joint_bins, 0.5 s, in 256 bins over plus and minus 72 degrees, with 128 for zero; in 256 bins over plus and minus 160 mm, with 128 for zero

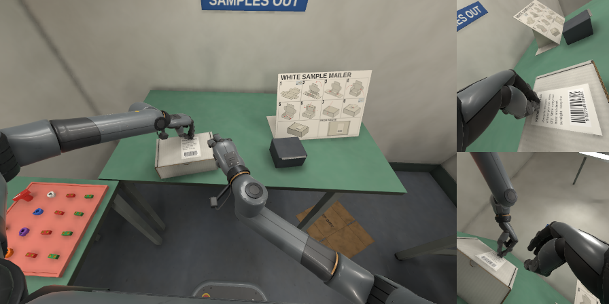R joints 10 24 -53 108 -60 -32 82, 520 70 185, 70 35 -63, 56 27 78, 20, tips 17 28 124, 25 65 124, 6 65 124, -13 40 67. L joints 63 64 -81 90 93 -23 -11, 666 198 97, 11 -10 -99, -71 69 -15, 0, tips 17 -43 122, 24 -52 125, 6 -49 124, -14 -43 56. Torso joints 676. Base. Head 3 50. Camera 126 4 647, 64 3 -76, 5 -100 0

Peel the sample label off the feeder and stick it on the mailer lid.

128 128 128 128 128 128 128 53 128 128 128 128 128 128 128 128 128 128 128 128 126 137 124 145 111 134 144 0 128 129 128 128 127 128 128 127 128 128 128 128 128 128 128 128 128 128
